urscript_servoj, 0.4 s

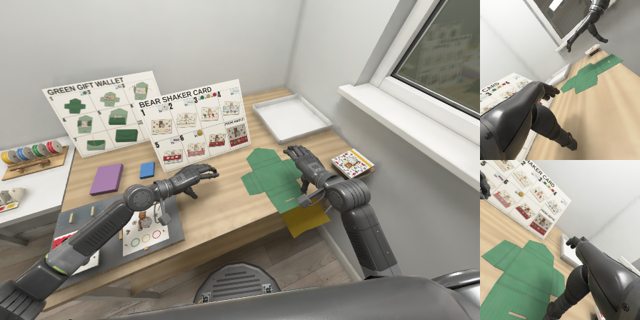R joints -12 23 3 130 25 -55 0, 410 -245 905, 40 7 -91, 89 21 41, 96, tips 15 -36 107, 21 129 107, 4 131 108, -13 131 104, -31 125 84. L joints 17 44 -42 108 78 -27 -37, 421 80 864, 27 -44 -86, -46 72 -51, 96, tips 15 12 123, 21 -106 124, 4 -106 125, -13 -107 122, -28 -104 102. Torso joints 343. Base. Head -7 50. Camera 71 -9 1429, 62 -7 -78, -12 -99 0
servoj([-0.2012, 0.4054, 0.0592, 2.2735, 0.4278, -0.9606, 0.0037]) # right
rq_move(0) # right
set_thumb([0.015, -0.036, 0.107]) # right
set_index([0.021, 0.129, 0.107]) # right
set_middle([0.004, 0.131, 0.108]) # right
set_ring([-0.013, 0.131, 0.104]) # right
set_little([-0.031, 0.125, 0.084]) # right
servoj([0.3053, 0.7645, -0.7267, 1.8797, 1.3623, -0.4701, -0.6525]) # left
rq_move(0) # left
set_thumb([0.015, 0.012, 0.123]) # left
set_index([0.021, -0.106, 0.124]) # left
set_middle([0.004, -0.106, 0.125]) # left
set_ring([-0.013, -0.107, 0.122]) # left
set_little([-0.028, -0.104, 0.102]) # left
set_torso([0.343])
set_base([0.000, 0.000, 0.0000])
set_head([-0.1153, 0.8789])

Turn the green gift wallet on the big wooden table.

servoj([-0.0009, 0.5110, -0.0875, 2.0874, 0.5735, -1.1732, -0.0381]) # right
set_thumb([0.015, -0.036, 0.106]) # right
set_index([0.021, 0.130, 0.107]) # right
set_middle([0.004, 0.130, 0.108]) # right
set_little([-0.031, 0.125, 0.083]) # right
servoj([0.3053, 0.7625, -0.7277, 1.8800, 1.3525, -0.4699, -0.6453]) # left
